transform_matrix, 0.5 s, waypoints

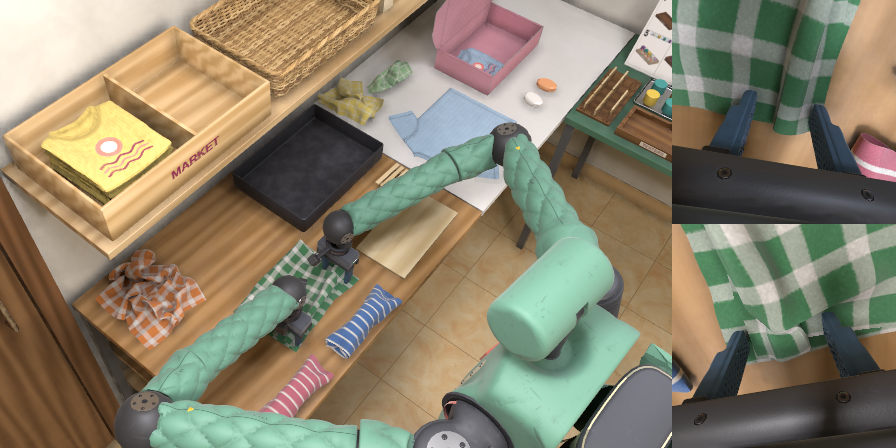R 673 -141 820, 0 0 -100, 100 8 0, 66. L 626 93 820, 0 0 -100, -99 -14 0, 48. Base. Camera -25 700 2474, 39 -46 -80, -73 -68 4
right matrix: -0.085 0.996 0.000 0.673 0.996 0.085 0.001 -0.141 0.001 0.000 -1.000 0.820; gripper: 0.066
left matrix: 0.142 -0.990 0.000 0.626 -0.990 -0.142 0.003 0.093 -0.003 0.000 -1.000 0.820; gripper: 0.048
base: 0.000 0.000 0.000

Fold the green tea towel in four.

right matrix: 0.073 0.997 0.000 0.670 0.997 -0.073 -0.006 -0.139 -0.006 0.001 -1.000 0.861
left matrix: -0.038 -0.999 0.002 0.641 -0.999 0.038 0.002 0.091 -0.002 -0.001 -1.000 0.862; gripper: 0.053
